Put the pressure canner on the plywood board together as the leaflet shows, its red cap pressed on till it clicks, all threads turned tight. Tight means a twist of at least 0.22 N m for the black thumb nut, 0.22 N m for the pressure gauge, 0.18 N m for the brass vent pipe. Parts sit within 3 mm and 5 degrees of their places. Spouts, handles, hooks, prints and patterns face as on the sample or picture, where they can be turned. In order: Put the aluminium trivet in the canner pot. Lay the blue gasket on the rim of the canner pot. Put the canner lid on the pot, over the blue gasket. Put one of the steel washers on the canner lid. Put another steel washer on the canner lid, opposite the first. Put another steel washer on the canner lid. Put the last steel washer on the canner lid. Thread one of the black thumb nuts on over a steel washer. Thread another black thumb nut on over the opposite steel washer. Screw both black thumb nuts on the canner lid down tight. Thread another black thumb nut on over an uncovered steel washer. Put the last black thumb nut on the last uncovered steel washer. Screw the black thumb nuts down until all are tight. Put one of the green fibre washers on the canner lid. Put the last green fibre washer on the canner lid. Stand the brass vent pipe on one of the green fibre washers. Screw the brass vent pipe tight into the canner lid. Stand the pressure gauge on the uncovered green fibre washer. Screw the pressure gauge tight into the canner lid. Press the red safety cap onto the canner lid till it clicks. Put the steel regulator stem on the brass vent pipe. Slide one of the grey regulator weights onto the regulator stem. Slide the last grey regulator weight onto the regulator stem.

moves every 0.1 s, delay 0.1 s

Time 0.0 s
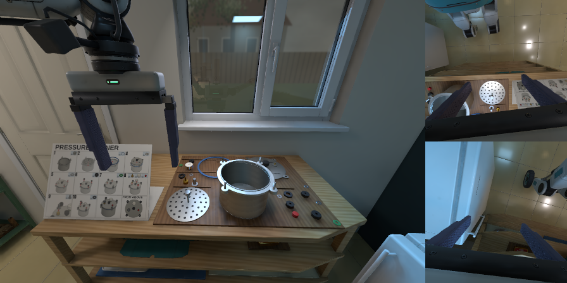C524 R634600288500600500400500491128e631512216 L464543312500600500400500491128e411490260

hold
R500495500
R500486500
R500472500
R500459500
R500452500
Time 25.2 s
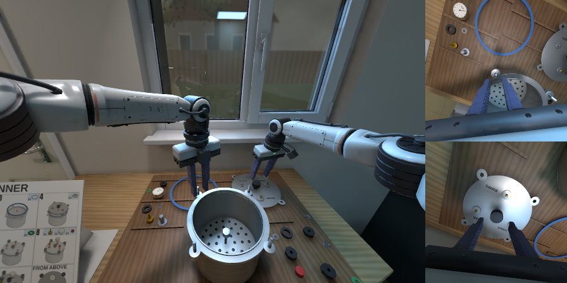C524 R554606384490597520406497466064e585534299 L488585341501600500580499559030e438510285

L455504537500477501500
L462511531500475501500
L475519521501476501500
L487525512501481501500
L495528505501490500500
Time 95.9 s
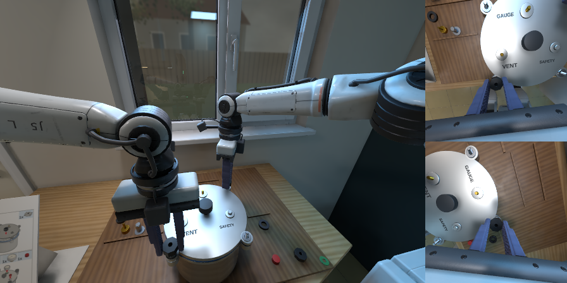C524 R513585347499600501528499596030e566507294 L478585296500600500599500511032e408505273

L500500500500553500500
L499500500500553500500
L499500500500553500500e497512505
L499500500500553500500
L499500500500554500500
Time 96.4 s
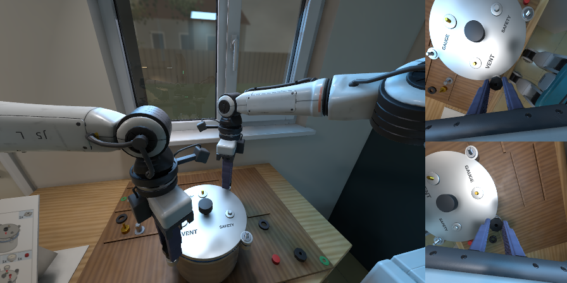C524 R513585347499600501528499596030e566507294 L478585296500600500561500421032e406512276

L499500500500554500500
L499500500500553500500e499510504
L499500501500553500500
L499500501500553500500
L499500501500553500500
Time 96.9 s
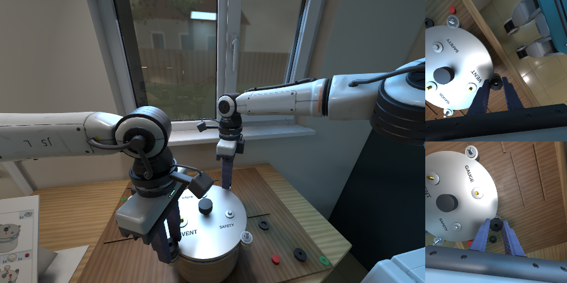C524 R513585347499600501528499596030e566508294 L478585296501600500463500407032e405520279

L499500501500553500500e500509503
L499500501501553500500
L499500501501553500500
L500500501500553500500
L500500501500553500500e502507503
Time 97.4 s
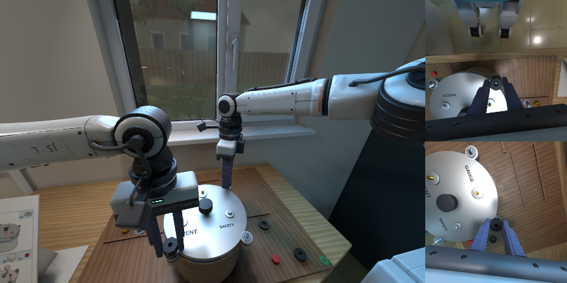C524 R513585347499600501528499596030e566508294 L478585295501600500401501483032e405526281

L500500501500553500500
R500501501500500500500 L500500501501553500500
L500500501501554500500
L500500501500550500500e501506502
L500500501500530500500
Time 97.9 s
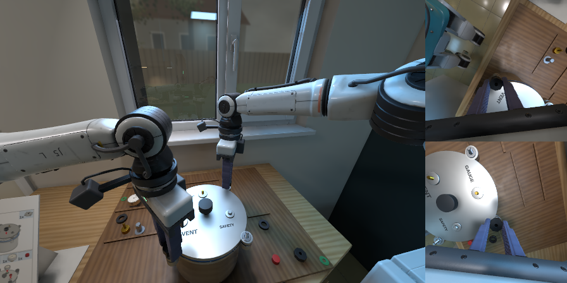C524 R513585347500600501528499596030e566508294 L478585296500600500434500575032e405531283

L500500501500510500500
hold
hold
R500501500500499500511 L500500501500499500510
R500501500500496499500 L500500501500496500500
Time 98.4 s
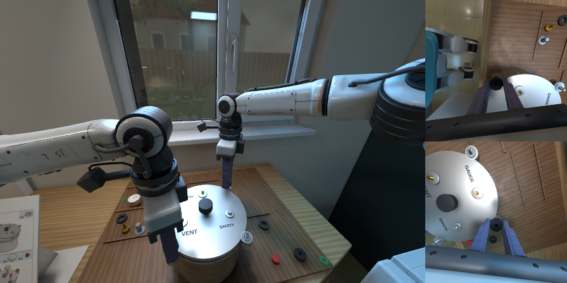C524 R513585347499600501528499596030e566508294 L478585296500600500457501590032e405532283

R500501500500488499500 L500500501500488500500
R499500501500478500500 L500500501500477500500
R500500501500465500500 L500500501500463500500
R500500500500454500500e504506503 L500501500500452500500
R500500500500450500500 L500501499500448500500
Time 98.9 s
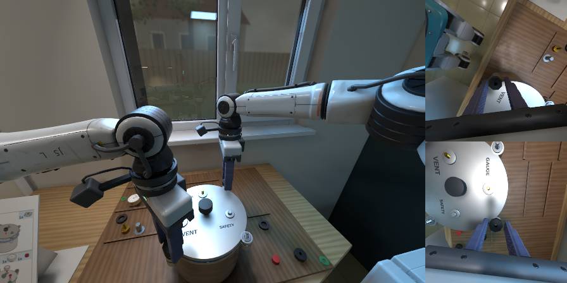C524 R513585347500600501484499599041e567510295 L478585296500600500422500563042e405531283

R500500500500450500500 L500500499500448500500e499488496
R500500500500450500500 L500500500500448500500
R500500500500450500500e502506503 L501499500500448500500
R500501500500450500500 L500500500500448500500
R500500500500449500500 L500500500500448499500
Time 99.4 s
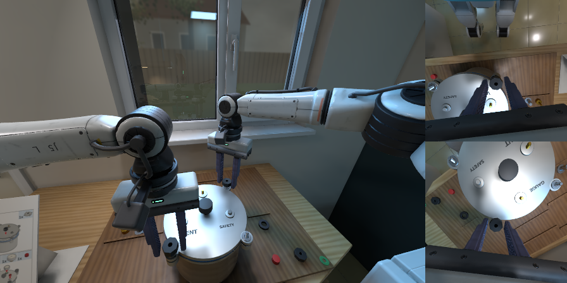C524 R513585347499600500410499543041e569514297 L478585296500600500405500468042e405525281

R500500500500449499500e501506502 L500500500500448499500e499489495
R500500500500450500500 L500500500500448500500
R499500499500450500500 L500500500500447500500
R500500500500450500500e500505502 L501500500500447500500
R500500500500449500500 L500500500500448500500
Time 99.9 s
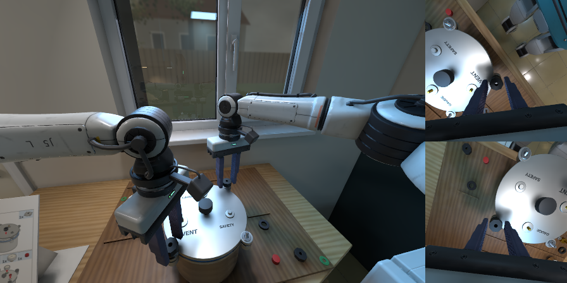C524 R513585347499600500414499449041e571518298 L478585296500600500478500403042e405519279

R500500500500449500500 L500500500500448499500e500487494
R500500500500450500500 L499500500500448499500
R500500500501450500500e501503501 L500499500500448500500
R500501500500449500500 L500500499500448500500
R501500500500449500500 L500500500500448500500
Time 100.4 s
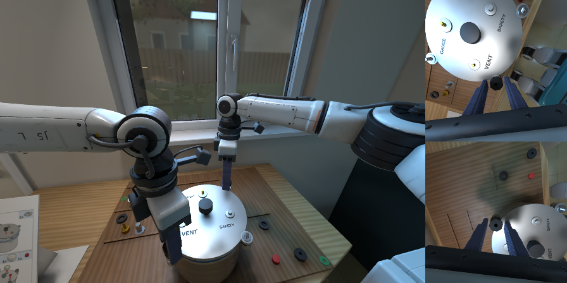C524 R513585347500600499494499400041e571521299 L478585296500600500570500429042e406513276

R500500500500450500500e500503501 L500500500500448500500e504485493
R500500500501450500500 L500500500500447500500
R500500500501449500500 L500500500500447500500
R500500500500449500500e500503501 L500500500500448500500
R500500500500450500500 L500500500500448500500
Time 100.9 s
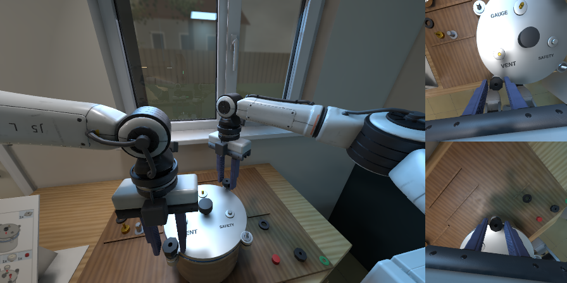C524 R513585347500600500579499439041e571524300 L478585296500600500598500522042e408505273

R500500500500450500500 L500500500500448500500e508483491
R500500500500450500500 L500500500500448500500
R500500500500451500481e500502501 L500499500500450500481
R500500500500460500500 L500500500500460500500
R499500500500472500500 L500500500500472500500
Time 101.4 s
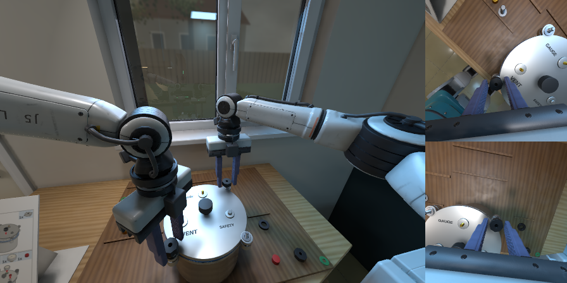C524 R513585347501600500596499528041e571526301 L478585296500600500537500593042e412497268

R500500500500487500500 L500500500500486500500
R499500500500501501500 L500500500500501500500
R499500500500524500500 L500500500500524500500
R499500500500544500500e498495499 L500500500500544500500
R499500500500552500500 L500500500500553500500
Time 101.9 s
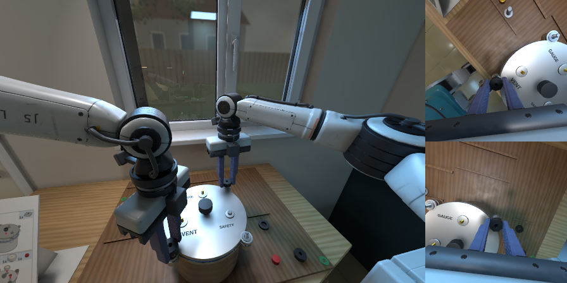C524 R513585347501600500598499521031e571527301 L478586296500600500543500590032e412496268

R499500500500554500500 L500500500500554500500
R499500500500554500500e500495498 L500500500500554500500
R499500500500554500500 L500500500500554500500
R499500500500554500500e499494498 L500500500500553500500e496512506
R499500500500554500500 L500500500500553500500
